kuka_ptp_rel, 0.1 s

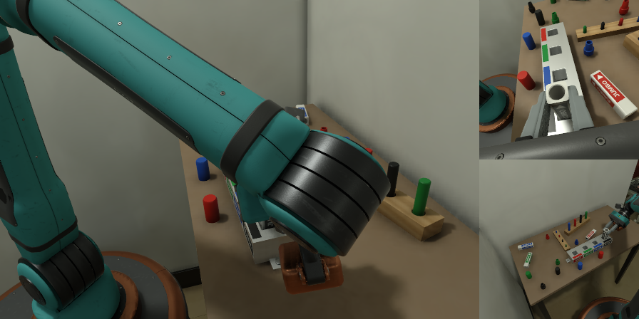R joints 54 3 115 38 104 40, 438 -290 104, 14 81 -57, 99 -17 0, 25. Camera 266 -667 402, 29 82 -49, 92 -38 -9

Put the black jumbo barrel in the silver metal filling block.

PTP_REL {A1 0.05, A2 0.04, A3 0.26, A4 -0.07, A5 -0.22, A6 -0.23}
GRIP(0.7)
